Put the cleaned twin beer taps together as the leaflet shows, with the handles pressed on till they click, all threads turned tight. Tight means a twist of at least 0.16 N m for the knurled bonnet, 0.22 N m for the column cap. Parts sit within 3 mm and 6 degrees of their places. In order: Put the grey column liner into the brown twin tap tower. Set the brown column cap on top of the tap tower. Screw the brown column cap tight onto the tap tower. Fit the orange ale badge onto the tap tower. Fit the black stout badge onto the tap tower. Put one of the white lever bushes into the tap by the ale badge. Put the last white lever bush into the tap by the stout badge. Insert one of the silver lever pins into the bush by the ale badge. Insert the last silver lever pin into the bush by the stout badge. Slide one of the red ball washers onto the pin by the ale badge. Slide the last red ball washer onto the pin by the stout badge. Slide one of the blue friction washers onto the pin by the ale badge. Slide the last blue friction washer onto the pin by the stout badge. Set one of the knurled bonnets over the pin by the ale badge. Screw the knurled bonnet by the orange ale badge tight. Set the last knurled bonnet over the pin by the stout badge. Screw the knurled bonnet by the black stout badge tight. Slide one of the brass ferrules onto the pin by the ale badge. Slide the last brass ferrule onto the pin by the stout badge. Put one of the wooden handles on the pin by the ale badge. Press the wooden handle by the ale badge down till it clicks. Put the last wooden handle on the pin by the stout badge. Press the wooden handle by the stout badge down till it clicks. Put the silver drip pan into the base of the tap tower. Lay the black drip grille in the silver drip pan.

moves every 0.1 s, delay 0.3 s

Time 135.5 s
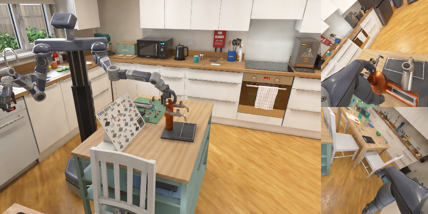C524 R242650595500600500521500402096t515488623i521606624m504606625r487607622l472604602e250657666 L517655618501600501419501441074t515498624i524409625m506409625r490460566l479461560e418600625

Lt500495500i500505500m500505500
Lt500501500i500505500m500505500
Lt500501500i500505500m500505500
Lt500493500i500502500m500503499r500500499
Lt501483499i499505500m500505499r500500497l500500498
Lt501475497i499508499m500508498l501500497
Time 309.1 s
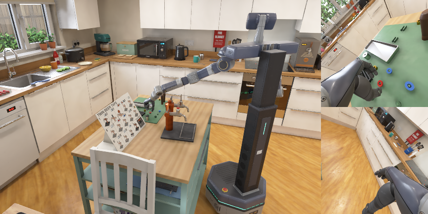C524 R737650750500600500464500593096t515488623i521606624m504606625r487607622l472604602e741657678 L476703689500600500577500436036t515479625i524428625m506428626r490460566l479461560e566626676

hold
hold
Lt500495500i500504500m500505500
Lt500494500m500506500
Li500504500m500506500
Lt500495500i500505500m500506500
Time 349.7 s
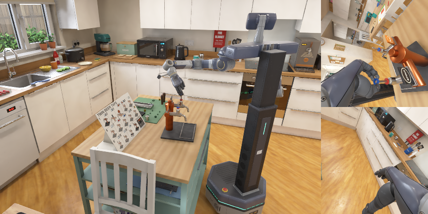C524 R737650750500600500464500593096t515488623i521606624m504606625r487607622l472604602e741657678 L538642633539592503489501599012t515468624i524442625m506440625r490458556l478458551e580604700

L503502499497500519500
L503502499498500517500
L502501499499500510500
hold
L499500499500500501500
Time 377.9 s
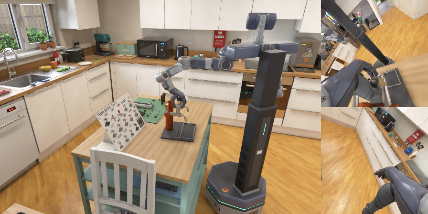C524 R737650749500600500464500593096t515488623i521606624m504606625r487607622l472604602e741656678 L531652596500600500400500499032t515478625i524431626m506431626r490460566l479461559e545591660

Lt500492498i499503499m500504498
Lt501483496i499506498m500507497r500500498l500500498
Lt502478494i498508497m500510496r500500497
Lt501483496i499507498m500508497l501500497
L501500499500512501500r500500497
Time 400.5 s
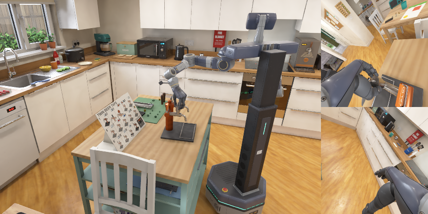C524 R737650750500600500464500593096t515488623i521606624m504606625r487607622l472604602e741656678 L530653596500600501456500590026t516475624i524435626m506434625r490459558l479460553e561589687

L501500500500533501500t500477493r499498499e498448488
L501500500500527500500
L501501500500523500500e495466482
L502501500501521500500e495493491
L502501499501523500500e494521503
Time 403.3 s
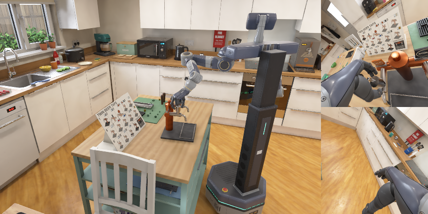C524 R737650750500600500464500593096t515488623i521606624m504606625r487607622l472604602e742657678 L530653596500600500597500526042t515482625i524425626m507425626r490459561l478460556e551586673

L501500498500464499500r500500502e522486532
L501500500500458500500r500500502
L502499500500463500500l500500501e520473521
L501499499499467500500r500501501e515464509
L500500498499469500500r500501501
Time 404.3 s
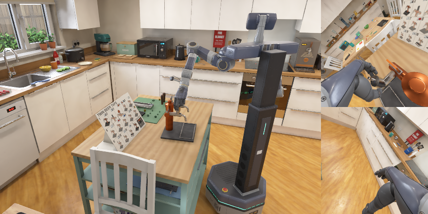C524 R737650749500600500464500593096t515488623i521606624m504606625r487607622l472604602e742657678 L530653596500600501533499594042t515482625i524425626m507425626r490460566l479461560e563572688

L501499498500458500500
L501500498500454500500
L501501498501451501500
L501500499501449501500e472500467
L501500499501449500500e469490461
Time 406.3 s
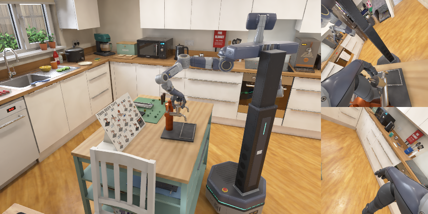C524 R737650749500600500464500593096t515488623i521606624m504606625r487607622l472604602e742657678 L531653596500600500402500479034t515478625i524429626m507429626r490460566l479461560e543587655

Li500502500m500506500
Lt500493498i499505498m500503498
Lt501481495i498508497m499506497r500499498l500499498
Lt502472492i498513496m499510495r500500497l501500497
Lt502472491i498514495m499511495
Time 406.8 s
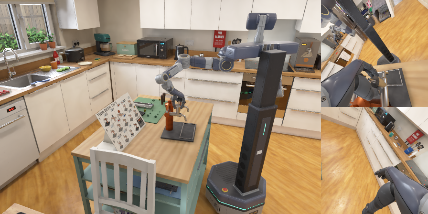C524 R737650750500600500464500593096t515488623i521606624m504606625r487607622l472604602e742657678 L531653596500600500402500479029t515478625i524434626m507434626r490460566l479461560e543587655

Lm500512495r500500497l501500497
Li498515495r500500497e501507502
Ll500500498e501512502
Lr500500497l500500498e502517503
L501499499500514501500e506521514
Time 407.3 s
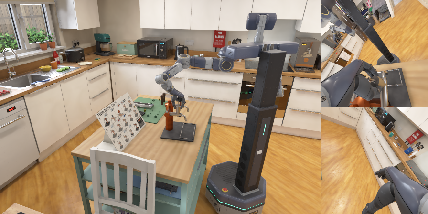C524 R737650749500600500464500593096t515488623i521606624m504606625r487607622l472604602e742657678 L531653596500600500402500479026t516475624i524435625m506434625r490460562l479461556e543588655

L502499499500534501500t501474492r500499497l500499498
L502499499500545500500e516513537
L502500500500547500500
L502500499500547500500r500499498l500499498e524510540
L502500499500547500500
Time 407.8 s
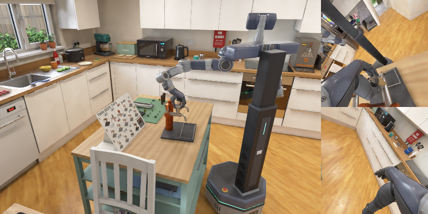C524 R737650750500600500464500593096t515488623i521606624m504606625r487607622l472604602e742657678 L531653596499600501402499521026t516475624i524435625m507434625r490459558l479460553e548597666

L502500499500547500500e527506535
L502500499500547500500r499498499l500499499
L502500499500547500500e524498526
L502500499500547500500
L502500499499544500500e512484514
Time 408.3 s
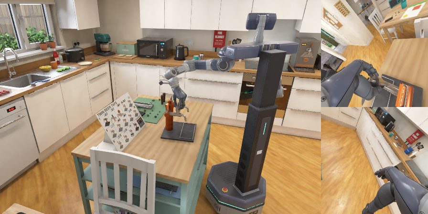C524 R737650750500600500464500593096t515488623i521606624m504606625r487607622l472604602e742657678 L531653596500600501456499590026t516475624i524435625m507434625r490458556l478459551e562601686

L502500499499539500500
L502500498500535500500e499493500
L501500498500535500500e499522494
L500500498500537501500t495474491m500509496e499546486
L500500499501541501500e491543476
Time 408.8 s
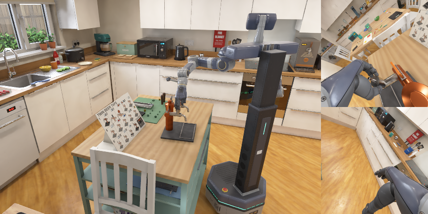C524 R737650750500600500464500593096t515488623i521606624m504606625r487607622l472604602e742657678 L531653596501600500533499594025t520475625i524434626m506436625r490457556l478458550e567596692

L499500500501546500500t492474491
L499500500500537501500
L499500501500519501500t489475491i498517495m501507497
Lt485475491
L499499502t483475491m501505498
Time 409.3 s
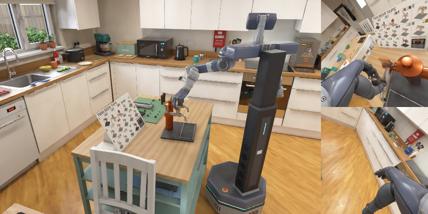C524 R737650749500600500464500593096t515488623i521606624m504606625r487607622l472604602e742657678 L531653595501600499587500549024t526474624i524433626m505438624r490457556l478458550e561613680

Lt482475491
Lt494488497i499509498m501503499
Lt501500500i500501500m501500500
Lt500502500i500499500m500498500
Lt499503500i500497500m500497500
Lt499503500i500496500m500496500
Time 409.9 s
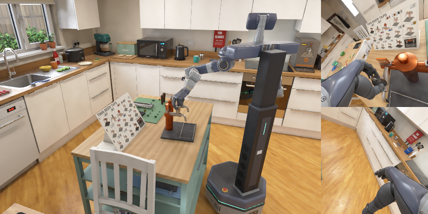C524 R737650749500600500464500593096t515488623i521606624m504606625r487607622l472604602e742657678 L531653595501600499589500546024t527474624i524432626m505438624r490457556l478458550e561614679

Lt497507500i500492499m500491500r500501502l500501501
Lt493506500m501489500r501503503l501502505
Lt491504500i500496499r500501505l500501504
Lt492501500i500499500m501496500r500501504l501502504
Lt495500500r500499505l501501504
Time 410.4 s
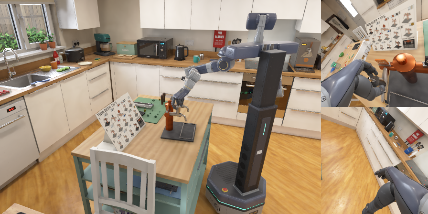C524 R737650750500600500464500593096t515488623i521606624m504606625r487607622l472604602e742657678 L530653596501600499590500544040t524481624i524425625m505428625r490458557l478459552e561614679

Lr500501505l501501504
Lt498500500r500501504l500500503
L500493499r500500502l500500502
L500482499r500500501
L501469499r500500501e491483497
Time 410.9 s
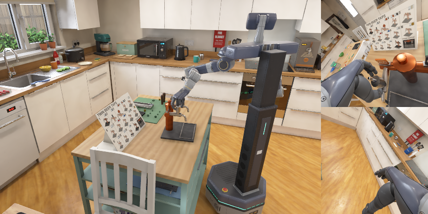C524 R737650750500600500464500593096t515488623i521606624m504606625r487607622l472604602e742657678 L531653596501600499590500544044t516482624i524424625m506424625r490460565l479461558e560614679

L501457499e487474496
L501458499e488474494
L501468499
L501481499
L501492499
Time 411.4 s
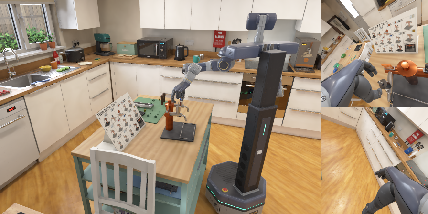C524 R737650750500600500464500593096t515488623i521606624m504606625r487607622l472604602e742657678 L531635596501600499590500544044t515482624i524424625m506424625r490460566l478461559e555604677

hold
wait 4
L500500500
hold
hold
hold
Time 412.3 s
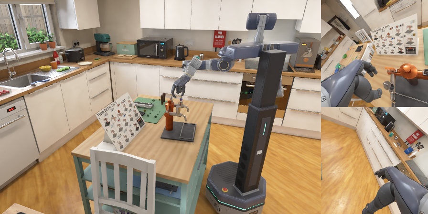C524 R737650750500600500464500593096t515488623i521606624m504606625r487607622l472604602e742657678 L531630596501600499590499544044t515482624i524424625m506424625r490460566l478461559e554601676

B501499501
B504495503
B508489507
B511483511
B515478515
B519474519
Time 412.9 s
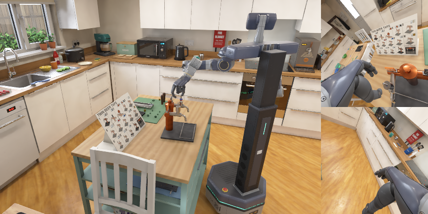C524 R737649751500600500464500593096t515488623i521606624m504606625r487607622l472604602e743657681 L531631596501600500589499545044t515482624i524424625m506424625r490460566l478461559e556602678

B523469522
B527464525
B530460528
B532457530
B534454532
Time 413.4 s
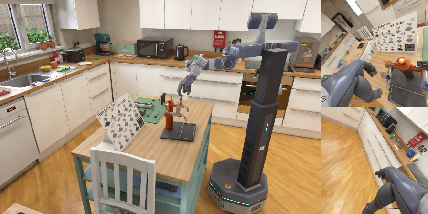C524 R739649773500600500456500590096t515488623i521606624m504606625r487607622l472604602e749657703 L546631602501600500585499552044t515482624i524424625m506424625r490460566l478461560e563602685

B537451535
B539448537
B541446538
B542445539
B543444539
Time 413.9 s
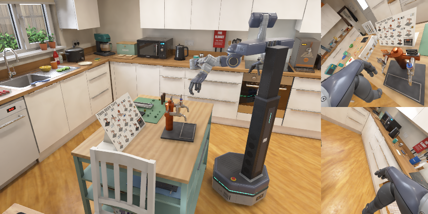C524 R737650805500600500446500584096t515488623i521606624m504606625r487607622l472604602e757657741 L566630613501600500579499561044t515482624i524424625m506424625r490460566l478461560e574602699

B543444540
B543444540
B542445539
B541446538
B540447538
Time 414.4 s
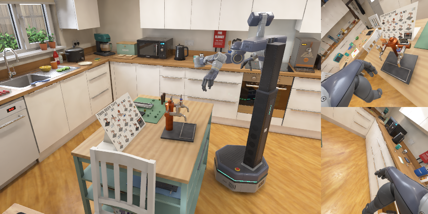C524 R730650848500600500434500575096t515488623i521606624m504606625r487607622l472604602e759657787 L590630631501600500569500573044t515482624i524424625m506424625r490460566l478461559e585602717

B538449536
B536452534
B534455532
B531458530
B528462526
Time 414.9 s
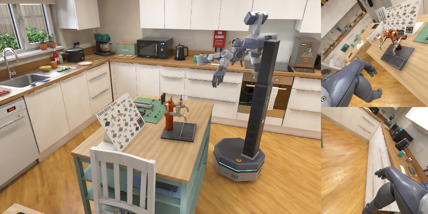C524 R717650886500600500424500565096t515488623i521606624m504606625r487607622l472604602e755657829 L610630652501600500557500582044t515482624i524424625m506424625r490460566l478461559e592602735

B525466523
B522471520
B518476517
B514481514
B510485510
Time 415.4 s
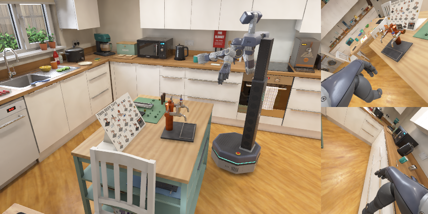C524 R704650913500600500417500556096t515488623i521606624m504606625r487607622l472604602e748657858 L622630668501600500548500588044t515482624i524424625m506424625r490460566l478461560e596601749

B506491506
hold
B503499502
B508499505
B515499510
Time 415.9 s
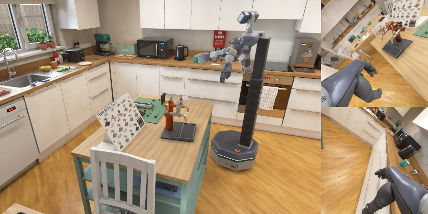C524 R699650922500600500415500553096t515488623i521606624m504606625r487607622l472604602e745657867 L626630675501600500545500589044t515482624i524424625m506424625r490460566l478461560e597601753

B522498513
B527497517
B532496520
B537496523
B542496526
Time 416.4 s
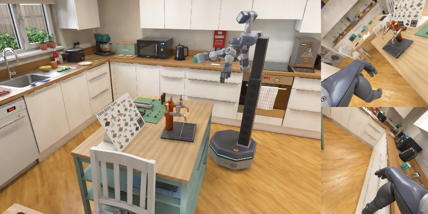C524 R686650926500600500413500549096t515488623i521606624m504606625r487607622l472604602e735657874 L624630676501600500541499591044t515482624i524424625m506424625r490460566l478461560e591602754

B547496529
B551496531
B554496533
B556495535
B558495537
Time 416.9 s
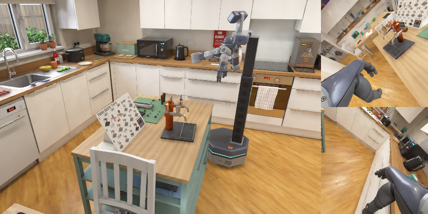C524 R657650936500600500409500541096t515488623i521606624m504606625r487607622l472604602e706657890 L618630681501600500533500595044t515482624i524424625m506424625r490460566l478461560e576602756

B560495538
B562495538
B562495539
B562496539
B561496538
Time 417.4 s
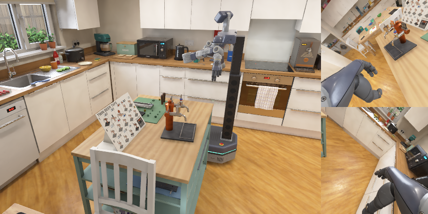C524 R610650945500600500404500528096t515488623i521606624m504606625r487607622l472604602e665657907 L607630687501600500519500598044t515482624i524424625m506424625r490460566l478461560e555602755

B560495537
B558495536
B555495535
B552495533
B549496530
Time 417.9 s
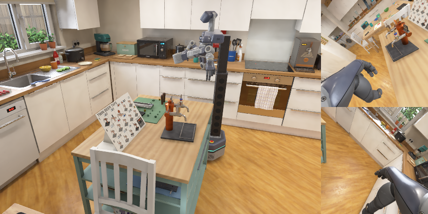C524 R555650947500600500401500512096t515488623i521606624m504606625r487607622l472604602e621657917 L594630692501600500503500600044t515482624i524424625m506424625r490460566l478461560e535601751

B545496527
B540496525
B535497522
B530497519
B525497515
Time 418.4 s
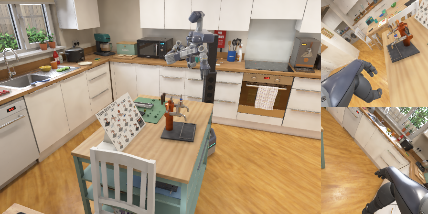C524 R517650943500600500400500501096t515488623i521606624m504606625r487607622l472604602e586657921 L585630694501600501491500600044t515482624i524424625m506424625r490460566l478461560e519601746

B519498512
B512499508
B506499504
hold
hold
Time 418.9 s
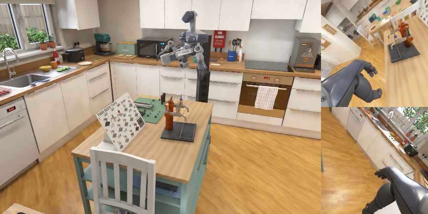C524 R500650939500600500400500495096t515488623i521606624m504606625r487607622l472604602e569657921 L581630695501600501486500599044t515482624i524424625m506424625r490460566l478461560e512601742

hold
hold
hold
L493491501500503500500t500503500i500498500m500497500
L484484503500506500500
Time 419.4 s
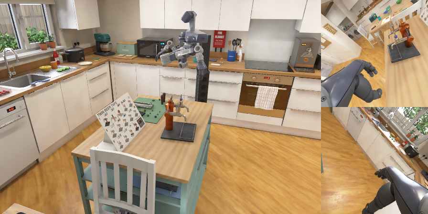C524 R499650939500600500400500495096t515488623i521606624m504606625r487607622l472604602e568657921 L581630695501600501486499599044t515482624i524424625m506424625r490460566l478461560e511601743

L469487505500511501500i500498500
L455494507500515501500
L448498508500517500500e478502538
L447500508500518500500
L449504508500518501500
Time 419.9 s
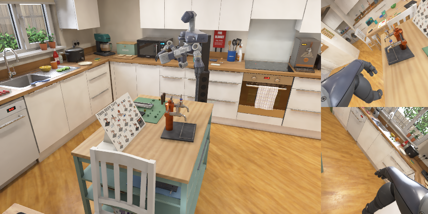C524 R499650939500600500400500495096t515488623i521606624m504606625r487607622l472604602e568657921 L570626696501600500498500600049t515485624i524422625m506421625r490460566l478461560e506600750

L451508507500518501500
L451513507500517501500e492510537
L451516507500517500500e494509537
L452519507500516500500
L453522507500516501500
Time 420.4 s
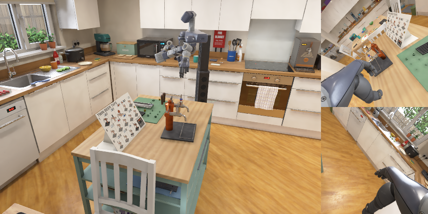C524 R499650939500600500400500495096t515488623i521606624m504606625r487607622l472604602e568657921 L540628700501600500532500595049t515485624i524422625m506421625r490460566l478461560e498604771

L455525506500516501500
L456526505500515501500e503511522
L457527506500515501500e503510520
L457528506500515500500e505512517
L458530506500514500500e506513513
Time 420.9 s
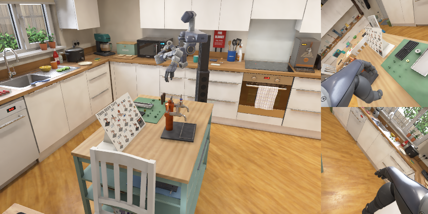C524 R499650939500600500400500495096t515488623i521606624m504606625r487607622l472604602e568657921 L513640703501600500560499580049t515485624i524422625m506421625r490460566l478461560e498612787

L458531506500514501500e506512510
L459531505500514501500e505511506
L459530505499514500500e505510502
L459531505499515500500e504509499
L459531506500514501500
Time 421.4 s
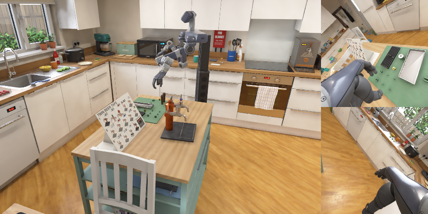C524 R499650939500600500400500495096t515488623i521606624m504606625r487607622l472604602e568657921 L489657706501600501580499560049t515485624i524422625m506421625r490460566l478461560e501618793

L459530505500514501500
L459530505499514501500
L459531505499514501500e502504484
L459530505500514501500e501501479
L460529504500514501500e502501474
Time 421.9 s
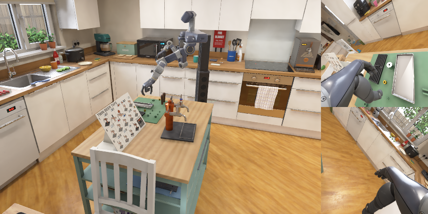C524 R499650939500600500400500495096t515488623i521606624m504606625r487607622l472604602e568657921 L465675710501600500593499536049t515485624i524422625m506421625r490460566l478461560e503623790

L465529503499512501500e503501472
L477524502499508501500
L489518500499504501500
L497510499
hold
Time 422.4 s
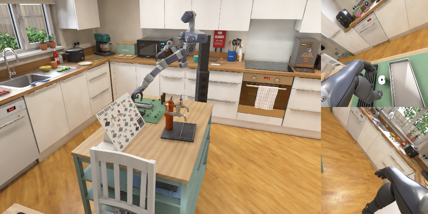C524 R499650939500600500400500495096t515488623i521606624m504606625r487607622l472604602e568657921 L443692712500600501599500512049t515485624i524422625m506421625r490460566l478461560e504624777

L501499500500500500500
L501499500
hold
hold
hold
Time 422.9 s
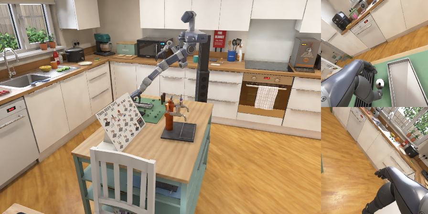C524 R499650939500600500400500495096t515488623i521606624m504606625r487607622l472604602e568657921 L441696713500600500600500509049t515485624i524422625m506421625r490460566l478461560e505624775

L501498499
hold
hold
L502499500
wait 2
L502508500
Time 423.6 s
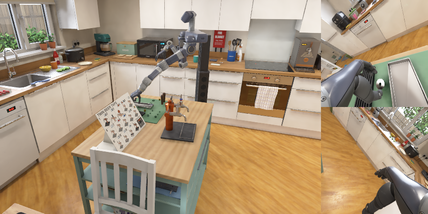C524 R499650939500600500400500495096t515488623i521606624m504606625r487607622l472604602e568657921 L441696712500600500600500509049t515485624i524422625m506421625r490460566l478461560e505624775

L502516500
L502519500
L501516500
L501509500
L501502500
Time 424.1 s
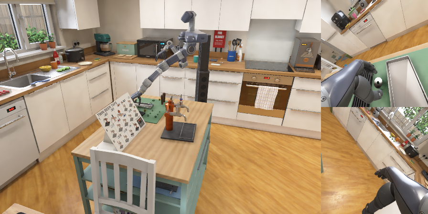C524 R499650939500600500400500495096t515488623i521606624m504606625r487607622l472604602e568657921 L442701712500600500600500509049t515485624i524422625m506421625r490460566l478461560e507626772

hold
hold
Lt500495500i500504500m500503500
Li500505500m500504500
Lt500495500i500505500
Lt500496500i500505500m500504500
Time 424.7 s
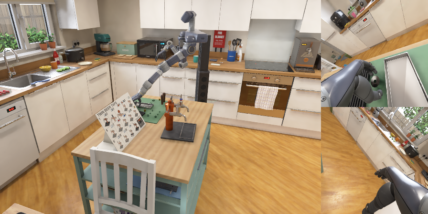C524 R499650939500600500400500495096t515488623i521606624m504606625r487607622l472604602e568657921 L442704712500600500600500509046t515483624i524423625m506422625r490460566l478461560e508627771

Lt500497500i500505500m500504500
Lt500497500i500505500m500504500
Lt500497500i500505500m500504500
Lt500497500i500505500m500504500
Lt500496500i500505500m500504501
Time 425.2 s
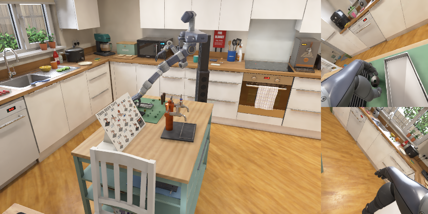C524 R499650939500600500400500495096t515488623i521606624m504606625r487607622l472604602e568657921 L442704712500600500600500509034t515478624i524431625m506428625r490460566l478461560e508627771

Lt500501500i499500500m500504501
Lm500504500
Lm500506500
Lm500503500
Lt501491499i500505499m500503499r500500499l500500499
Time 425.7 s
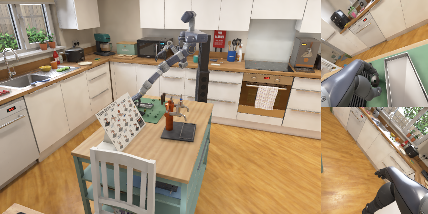C524 R499650939500600500400500495096t515488623i521606624m504606625r487607622l472604602e568657921 L442704712500600500600500509031t515479624i523433626m506434626r490460566l478461560e508627771

Lt501485497i500508498m500504497r500500497l501500497
hold
Lt501485497i499507498m500506497r500500497l501499497
Lt501485497i499508498r500500497l501499497
L501497501
L502487501r500500497l500500498
